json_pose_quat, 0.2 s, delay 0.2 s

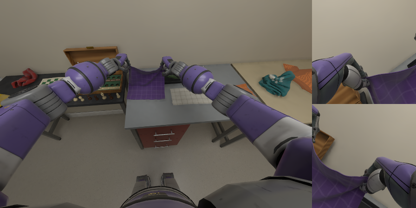R 698 -104 971, 49 21 -85, 85 13 52, 0, tips 14 41 125, 25 48 125, 7 49 126, -10 43 56. L 698 125 999, 46 -18 -87, -86 14 -49, 0, tips 18 -39 125, 22 -49 125, 6 -42 123, -11 -43 56. Base. Head -5 55. Camera 73 -6 1425, 57 -5 -82, -9 -100 0
{"right": {"position": [0.698, -0.104, 0.971], "rotation": [0.127, 0.611, 0.742, 0.244], "gripper": 0.000, "thumb": [0.014, 0.041, 0.125], "index": [0.025, 0.048, 0.125], "middle": [0.007, 0.049, 0.126], "ring": [-0.010, 0.043, 0.056]}, "left": {"position": [0.698, 0.125, 0.999], "rotation": [0.126, -0.616, 0.745, -0.222], "gripper": 0.000, "thumb": [0.018, -0.039, 0.125], "index": [0.022, -0.049, 0.125], "middle": [0.006, -0.042, 0.123], "ring": [-0.011, -0.043, 0.056]}, "base": [0.000, 0.000, 0.000], "head": [-0.086, 0.958]}

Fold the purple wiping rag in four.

{"right": {"position": [0.701, -0.104, 0.967], "rotation": [0.134, 0.609, 0.741, 0.249], "thumb": [0.018, 0.070, 0.110], "index": [0.019, 0.034, 0.118], "middle": [0.004, 0.033, 0.116]}, "left": {"position": [0.703, 0.127, 0.995], "rotation": [0.129, -0.615, 0.744, -0.225], "thumb": [0.018, -0.069, 0.110], "index": [0.019, -0.034, 0.119], "middle": [0.004, -0.035, 0.118]}}
